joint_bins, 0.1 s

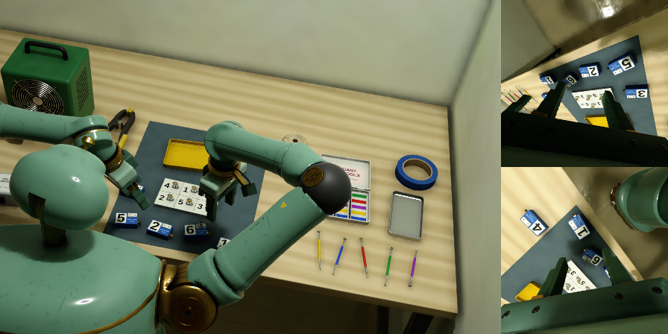R joints -10 134 31 123 145 -80 13, 442 -268 138, -1 0 -100, -85 53 1, 56. L joints 119 15 -86 111 -107 82 -151, 436 -76 150, 8 -39 -92, 71 67 -23, 60. Torso joints 179. Camera -572 -311 1310, 70 -1 -71, 7 -99 9

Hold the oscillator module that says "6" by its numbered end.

112 129 143 123 124 123 105 130 119 125 124 127 116 110 117 139 128
